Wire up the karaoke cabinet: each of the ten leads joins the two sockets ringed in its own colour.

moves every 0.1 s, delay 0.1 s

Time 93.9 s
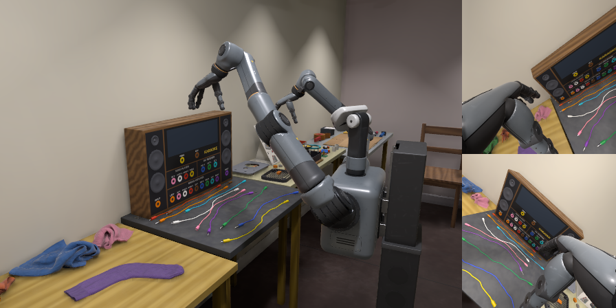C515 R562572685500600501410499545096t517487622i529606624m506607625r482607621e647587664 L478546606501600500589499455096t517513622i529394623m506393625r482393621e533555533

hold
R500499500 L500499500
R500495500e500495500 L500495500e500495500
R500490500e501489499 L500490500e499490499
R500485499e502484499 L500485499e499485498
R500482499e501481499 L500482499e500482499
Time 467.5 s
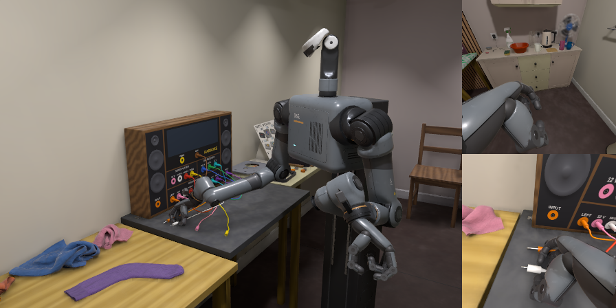C515 R437678626472589464436511576011t517527608i526565608m506544575r487540567e552623652 L580626439466584458412486545011t518473608i526435609m506456575r487460567e625625531

Rt500504500i500496501
hold
Rt500504500i500496500
Ri500495500
hold
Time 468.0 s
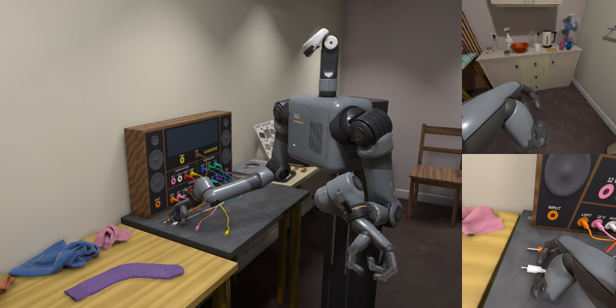C515 R437678626472589464436511576005t518531607i525561608m506544575r487540567e552623652 L580626439466584458412487545011t518473608i526435609m506456575r487460567e625625531

Ri499496501
Rt499498500i500500501
Rt500501499i500498499m500500498r500500499
Rt500505499i500496498m500500497r500500497
Rt500506499i499495498m500500497
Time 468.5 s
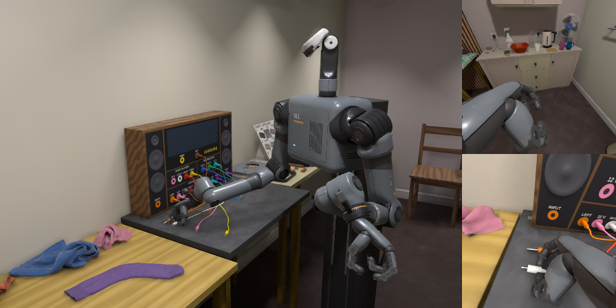C515 R437678626472589464436511576003t518531607i525557608m506544574r487540566e552623652 L580626439466584458412487545011t518473608i526435609m506456575r487460567e625625531

Rm500500497r500500497
Rt500505499m500500497r500500497
Ri499495498m500500497r500500497
Rm500500497r500500497
hold
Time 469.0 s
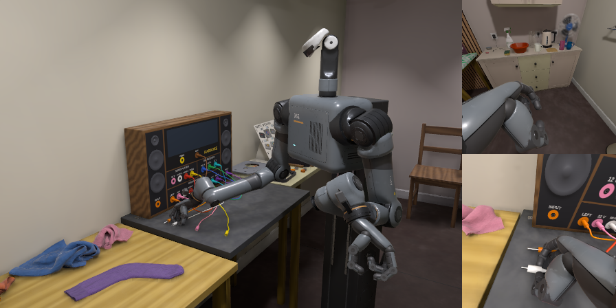C515 R437678626473589464436511576001t518533606i525556608m506544569r487540562e552623652 L580626439466584458412487545011t518473608i526435609m506456575r487460567e625625531

R502501499t501508497i500492496m500500497r500500497
R505496498t501510496i499490495m500500497
R508487496500502500500t501511496m500500497r500501498e507500503
R512478494499507500500t501507498i499493497m500500497e509501498
R515473493498512499500t502505499i500496498m500501498r500501499e510504490
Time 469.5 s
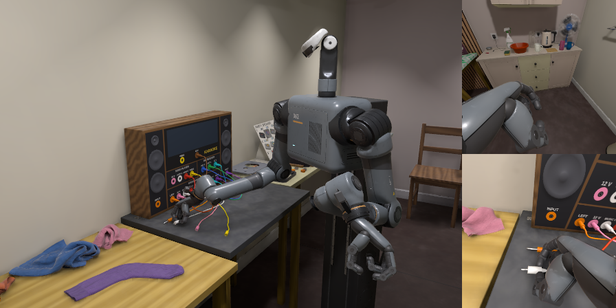C515 R439676625472589464437512577000t516533607i525555608m506544565r487540558e554623653 L580626439466584458412487545011t518473608i526435609m506456575r487460567e625625531

R516471493498516498500i500495498r500501499e509505485
R517472496497517498500t502507498i499493497r500501499
R518473500496517497500t502509497i499492496r500501499e508503488
R519474505495517497500t502510496i499491495r500501499e505500499
R520475509494517497500t502511495i499490494e505500501
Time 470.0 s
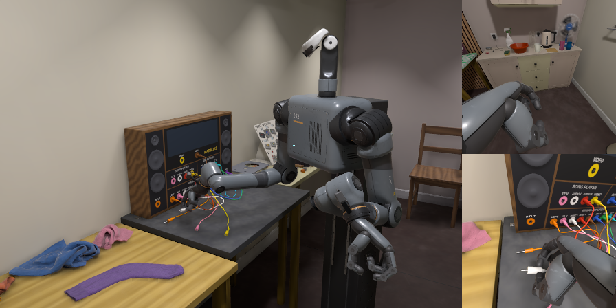C515 R449659623465588468465519592001t516533608i525555609m506545563r487542557e559625646 L580626439466584458412487545011t518473608i526435609m506456575r487460567e625625531

R520478513494517497500t503512495i499489494e507499502
R520481517494517498500e507498506
R520484520494517498500e510499503
R519487522494517498500e511499500
R518489524494517499500e510497507
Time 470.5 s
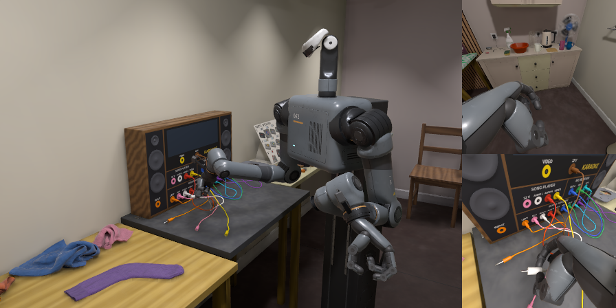C515 R459649631459586470493530595000t515534607i525555609m506545563r486543556e564624648 L580626439466584458412487545011t518473608i526435609m506456575r487460567e625625531

R517490526495517500500e510497507
R515491528497517500500t503508496i499492495e509499501
R512493530499518500500t503505498i499495497e505498502
R506495530500518501500e500499502
R501496530500517501500e494501499
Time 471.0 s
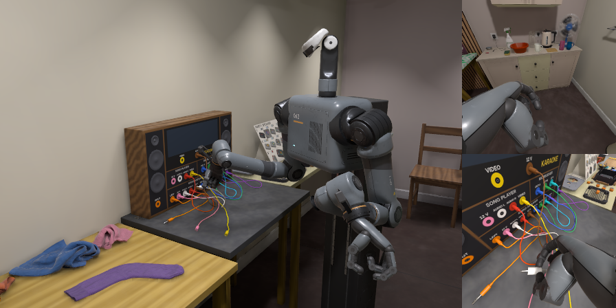C515 R468643648449584480528538588001t516533608i525555609m506545563r486543556e569623650 L580626439466584458412487545011t518473608i526435609m506456575r487460567e625625531

R495499530501517500500e486503496
R488501529502517500500e479503496
R483504526503518500500e472503496
R478505524503518500500e467503493
R475506522503517500500e463504484
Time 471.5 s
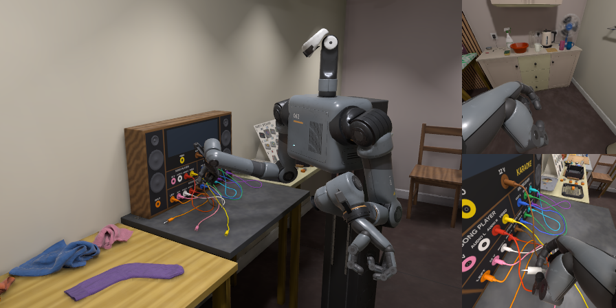C515 R462644664445583500555536575001t516533608i525556609m506545563r486543556e560624649 L580626439466584458412487545011t518473608i526435609m506456575r487460567e625625531

R474506520502517500500e462501483
R475506518501516500500t502507497i499493496e464498486
R476506517501513501500t503509496i500492495e466497486
R480505515501509501500t503510496i499491495e473497487
R485503511t503511495i499490494e480497489
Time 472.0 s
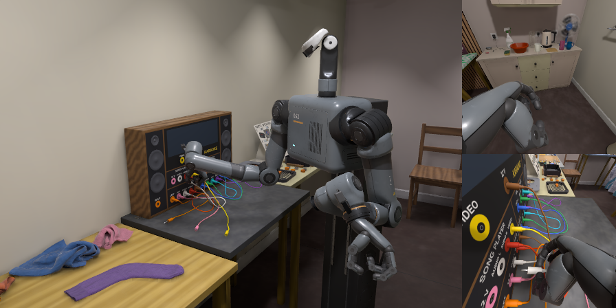C515 R448647676447583518574535557001t516533608i525555609m506545563r486543556e540624640 L580626439466584458412487545011t518473608i526435609m506456575r487460567e625625531

R490501507t503512494i499489493e488497493
R494500504t503510495i499491494e494498497
R498500502t502507497i499493496
R499500501t502506498i499494497
hold
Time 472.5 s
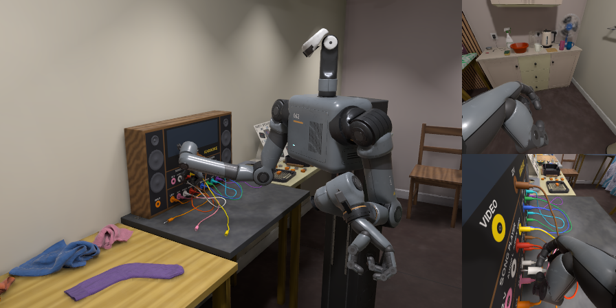C515 R444648679447583519575535556000t516533607i525555609m506545563r486543556e534623637 L580626439466584458412487545011t518473608i526435609m506456575r487460567e625625531

hold
hold
R498500502500502501500
R497501504500504502500
R496501505501505502500
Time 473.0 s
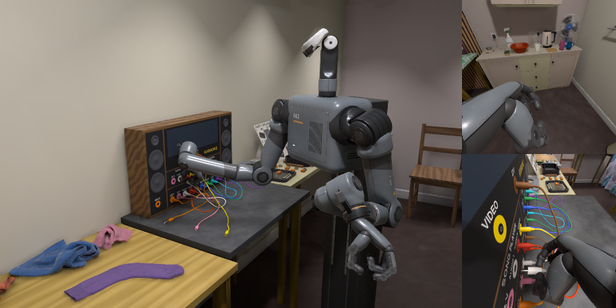C515 R443648679447582520576536554001t515533608i525555609m506545563r486543556e533623637 L580626439466584458412487545011t518473608i526435609m506456575r487460567e625625531

R496501504501504501500
R496501503500502501500
R497501503t503508497i500493496e495499496
R497500503500500500500t503509496i499492495
R496499502t503510496i499490495
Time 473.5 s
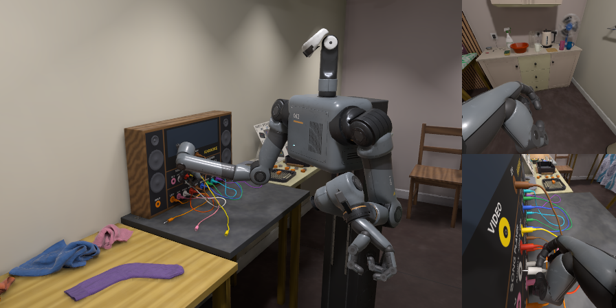C515 R441649681446581523578537551001t515533608i525555609m506545563r486543556e531622636 L580626439466584458412487545011t518473608i526435609m506456575r487460567e625625531

R497497503502500502500t503511495i499489494
R497496503502500503500t504512494i499488493
R498497502502500503500
R499495502503501504500
R499495502
